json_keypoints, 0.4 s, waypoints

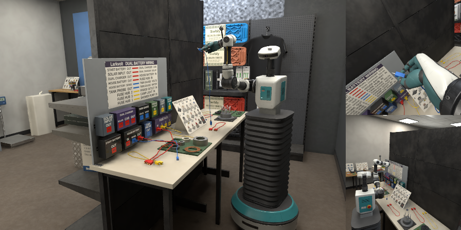R 403 -387 1521, 70 -58 -42, -62 -78 6, 3, tips 16 34 124, 16 58 125, 7 45 63, -10 43 55, -22 42 50. Base. Camera 2052 747 1453, -74 -64 -21, -65 76 -2
{"arm": {"points": [319.2, -317.5, 1571.1, 409.9, -378.4, 1520.1, 395.9, -396.1, 1521.4], "thumb": [16.5, 34.1, 124.1], "index": [15.7, 58.3, 125.3], "middle": [6.8, 44.9, 62.8], "ring": [-10.2, 43.0, 55.2], "little": [-22.3, 42.4, 50.2]}, "base": [0.0, 0.0, 0.000]}

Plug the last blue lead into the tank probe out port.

{"arm": {"points": [383.0, -302.1, 1595.3, 476.7, -355.6, 1541.8, 467.2, -372.7, 1546.0], "thumb": [16.5, 43.1, 121.1], "index": [17.0, 48.3, 122.1], "middle": [6.8, 45.0, 63.0], "ring": [-10.7, 42.7, 55.5], "little": [-21.9, 42.4, 50.1]}}
